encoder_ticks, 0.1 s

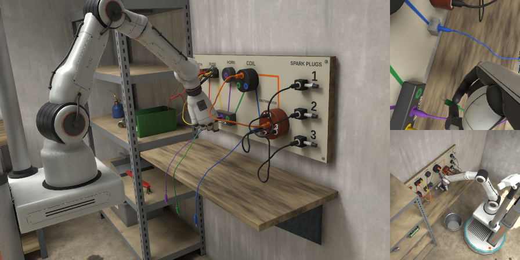R joints -17 25 101 -13 37 119, 714 219 931, 46 62 -64, -3 -71 -70, 0, tips 26 52 155, 26 78 157, 9 65 88, -14 62 79, -32 60 72. Torso joints 513. Base. Camera -118 -1049 1315, 49 83 -26, 85 -52 -7
1855,2338,3203,1896,2472,3405,0,26,52,155,26,78,157,9,65,88,-14,62,79,-32,60,72,513,0,0,2048

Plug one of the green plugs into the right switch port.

1856,2338,3202,1896,2472,3405,0,27,65,149,29,65,150,9,65,88,-14,62,79,-31,59,71,513,0,0,2048
